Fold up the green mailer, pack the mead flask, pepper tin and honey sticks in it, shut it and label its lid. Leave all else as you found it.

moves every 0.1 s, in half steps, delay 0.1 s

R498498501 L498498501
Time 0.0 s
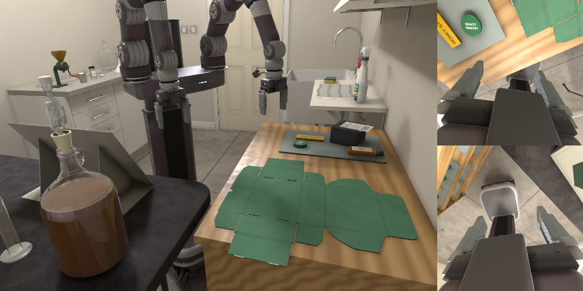C523 R456586503499600501416500446094e444461518 L554584525500600500415500447094e529470557

B502499504
B507497513
B514493526
B520490540
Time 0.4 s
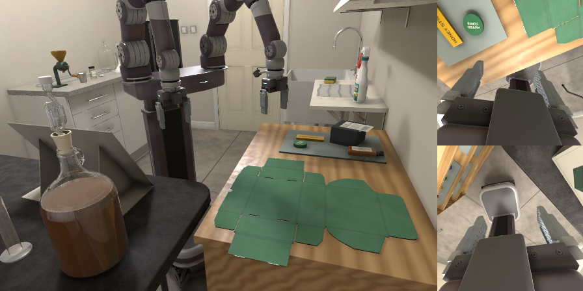C523 R460585501499600500418500443094e447461515 L556584527500600499418500443094e531470557

B526488551
B531486560
R500500500 B535485567
B538484572
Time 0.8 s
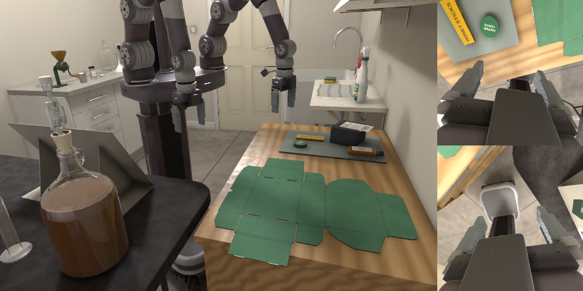C523 R478586490499600501429500430094e462461502 L568584532500600500429500430094e538470558

B539483575
B539483575
B537484572
B534485566
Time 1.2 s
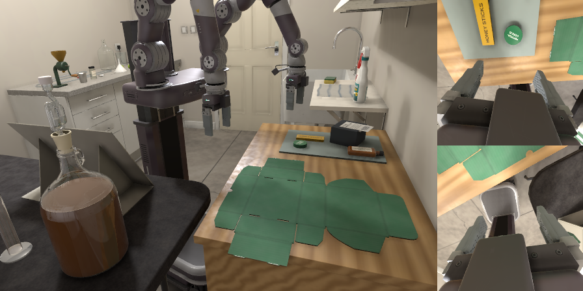C523 R503586481499600501447500415094e485461489 L582584542500600500447500415094e546470561

B531487559
B526489549
B520491538
B513493526
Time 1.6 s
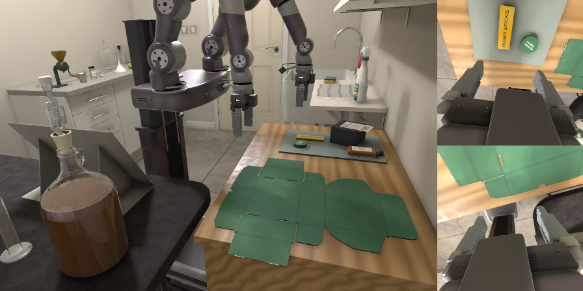C523 R522586478499600500460500408094e502461484 L590584551500600500460500408094e551470564

B506497513
hold
hold
hold
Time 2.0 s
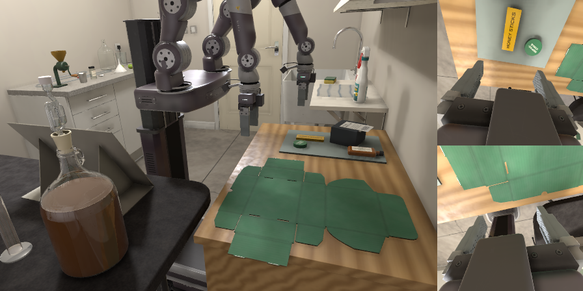C523 R524586479499600500462500407094e505461484 L590584553501600500462500407094e552470565

hold
hold
hold
hold
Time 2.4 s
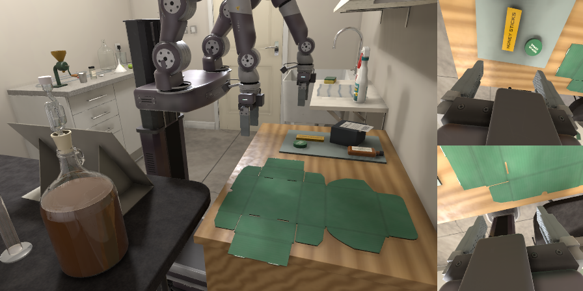C523 R524586478499600500462500407094e505461483 L591584553500600500462500407094e552470565

R503506480500500500460 L489504479498500501460
R509514456499500498460 L479514453496500501460
R515522433499500498460 L471522429494500502460
R518526418499498498460 L464526414491498504460
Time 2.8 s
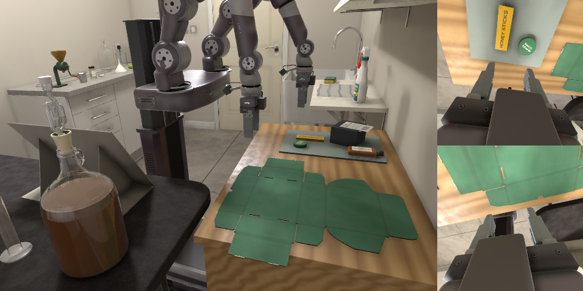C523 R526589470500600500462500407054e507465477 L587587544499600497463497407045e552472560

R517528411498498497460 L461528406490498503460
R517528411498498497460 L461526406490498503484
R517526411498500497473 L458526406488500504500
R519526413498500497500 L461528406488500504500
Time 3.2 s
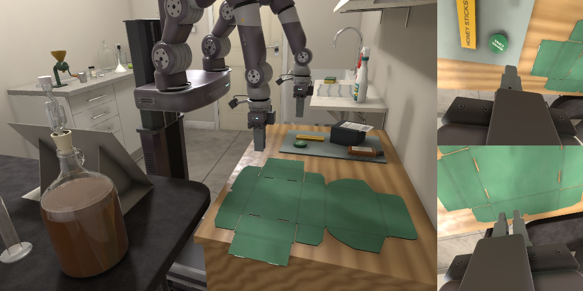C523 R531595451501600500463501407000e510472464 L579593523497599491464490407000e550477548

R520528411498498497500 L461530406488498504500
R520528411 L461528406488498504500
R519528413496500498500 L461528406488500504500
R519528413495500496500 L461528406488500504500
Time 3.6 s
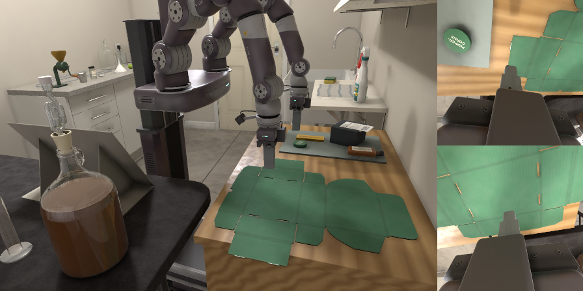C523 R536603429503600499464501407000e511481452 L570601500493598483465481408000e548485537

R520526414496498495500 L462526408488498504500
R520526414 L462526408488498504500
R520528414498498497500 L461528406488500501500
R520528414 L463528405488500501500
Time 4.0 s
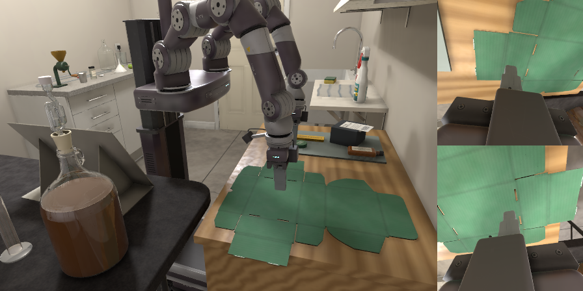C523 R540608413505600499465501406000e511493442 L563607482492597477466475409000e543494526

R520526414496500498500 L463528405488498504500
R520526414495500496500 L463526405488498504500
R521528416496498495500 L462526408488500504500
R521532419 L463530412488498504500
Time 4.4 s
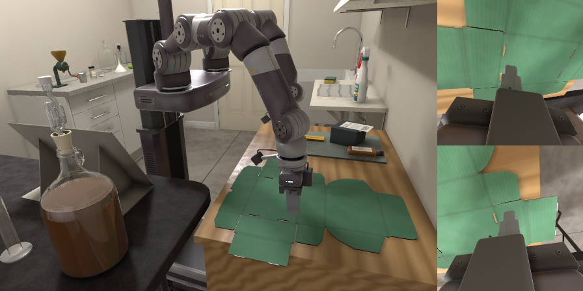C523 R545615393507600498466501406000e510508433 L555613461489595470467468411000e538506517

R514540436 L471540429490498503500
R510548460 L479548450491500502500
R507546482 L489546476
R502538496 L498540494
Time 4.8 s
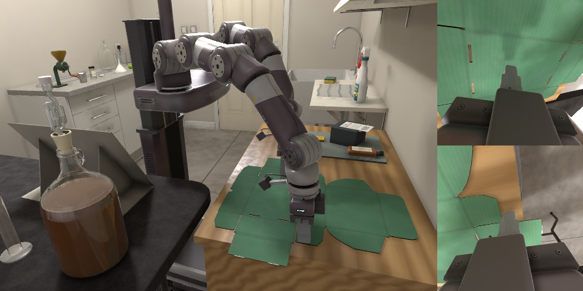C523 R547625383507600498466501406000e510526430 L550623449487593465468463412000e535519512

R500528503 L501530502
R498522504 L500524503
R498512501499500498500
R500504500 L500510503
